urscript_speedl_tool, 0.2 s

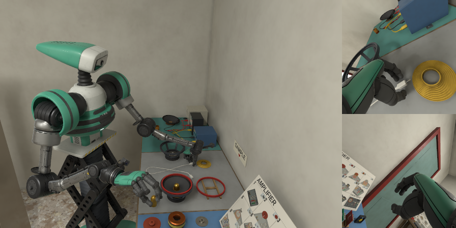R -44 541 581, 63 63 -45, 63 -76 -19, 29, tips 15 25 124, 23 68 125, 6 69 126, -10 40 66, -21 39 59. L 158 870 1272, 3 100 6, 35 5 -93, 29, tips 14 -25 124, 24 -68 125, 6 -69 125, -10 -40 66, -22 -39 59. Base. Camera 886, 1 38 92, 100 -2 0

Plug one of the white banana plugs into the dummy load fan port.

speedl(in_tool([0.000, 0.000, 0.000, 0.00, 0.00, 0.00]), a=5) # right
rq_move(178) # right
set_thumb([0.000, 0.000, 0.000]) # right
set_index([0.000, 0.000, 0.000]) # right
set_middle([0.000, 0.000, 0.000]) # right
set_ring([0.000, 0.000, 0.000]) # right
set_little([0.000, 0.000, 0.000]) # right
speedl(in_tool([0.000, 0.000, 0.000, 0.00, 0.00, 0.00]), a=5) # left
rq_move(200) # left
set_thumb([0.001, -0.017, -0.001]) # left
set_index([0.000, 0.020, 0.000]) # left
set_middle([0.000, 0.020, 0.000]) # left
set_ring([0.000, 0.000, 0.000]) # left
set_little([0.000, 0.000, 0.000]) # left
set_base([0.000, 0.000, 0.00])
